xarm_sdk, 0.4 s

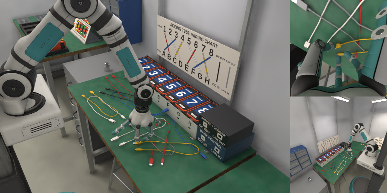R 467 -125 49, -7 3 -100, -17 -99 -2, 33, tips 0 -24 147, 113 -36 129, 14 19 146, -14 20 147, -111 -36 131. Base. Camera 53 -894 861, 41 71 -57, 86 -50 -1
arm.set_servo_cartesian([467.2, -125.0, 48.6, -179.0, 4.3, -9.6])
arm.set_gripper_position(175)
arm.move_thumb(0.0, -24.1, 146.7)
arm.move_index(112.5, -36.4, 129.0)
arm.move_middle(14.4, 19.5, 146.4)
arm.move_ring(-14.4, 19.7, 146.7)
arm.move_little(-111.5, -35.9, 130.6)
base.move(0.0, 0.0, 0.0)

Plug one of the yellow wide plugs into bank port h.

arm.set_servo_cartesian([465.7, -122.1, 47.8, -169.9, 12.6, 17.9])
arm.set_gripper_position(176)
arm.move_thumb(0.0, -24.9, 146.6)
arm.move_index(112.3, -36.7, 129.4)
arm.move_middle(14.6, 19.5, 146.3)
arm.move_ring(-14.4, 19.9, 146.7)
arm.move_little(-112.9, -36.1, 129.1)
